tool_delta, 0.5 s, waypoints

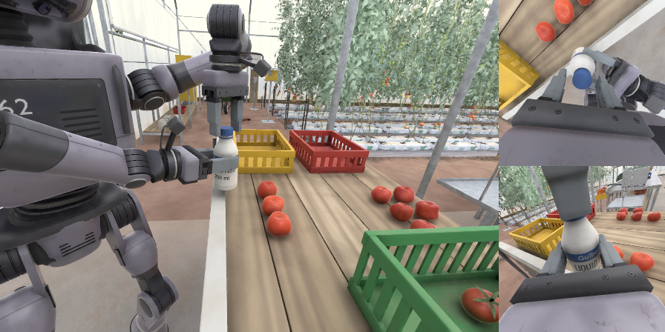R -50 206 511, 79 11 61, 61 0 -79, 59. L -49 132 513, 0 100 0, -66 0 -75, 56. Camera 356, 2 40 91, 100 -4 0

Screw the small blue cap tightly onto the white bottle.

R501500500500500500495 L499501500500500500444
